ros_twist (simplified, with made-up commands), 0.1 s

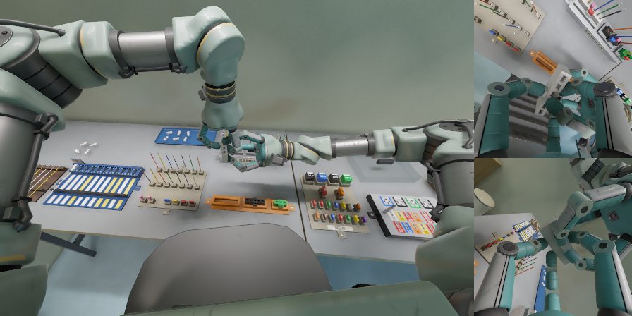R 424 -10 237, 0 100 9, 86 -5 51, 28, tips 0 -17 144, 30 16 148, -13 4 142. L 426 -7 249, 2 -1 -100, 86 -51 2, 19, tips 0 17 132, 17 -11 131, -14 -6 132. Base. Camera 105 -8 561, 66 -6 -74, -9 -100 0

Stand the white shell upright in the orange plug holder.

right_twist: {linear: {x: 0.000, y: 0.000, z: 0.000}, angular: {x: 0.00, y: 0.00, z: 0.00}}
right_gripper: {position: 0.034}
right_thumb: {thumb_x: 0.000, thumb_y: -0.016, thumb_z: 0.000}
right_index: {index_x: 0.011, index_y: 0.006, index_z: -0.003}
right_middle: {middle_x: -0.014, middle_y: 0.008, middle_z: 0.000}
left_twist: {linear: {x: 0.000, y: 0.000, z: 0.000}, angular: {x: 0.00, y: 0.00, z: 0.00}}
left_gripper: {position: 0.005}
left_thumb: {thumb_x: 0.000, thumb_y: 0.023, thumb_z: 0.020}
left_index: {index_x: 0.027, index_y: -0.014, index_z: 0.027}
left_middle: {middle_x: -0.024, middle_y: -0.019, middle_z: 0.025}
cmd_vel: {linear: {x: 0.000, y: 0.000}, angular: {z: 0.00}}
